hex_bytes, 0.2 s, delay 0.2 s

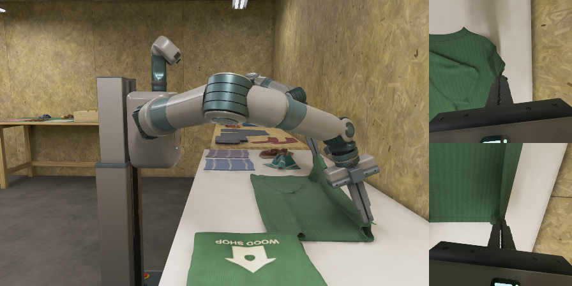R 426 340 820, 38 93 -1, 93 -38 -1, 4. L 439 254 1316, 38 93 -1, 93 -38 -1, 3. Base. Camera 1206, 0 16 99, 100 0 0

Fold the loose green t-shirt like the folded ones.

80078A7DD75B805802FFF8056CC79E75B808801FF7800800800
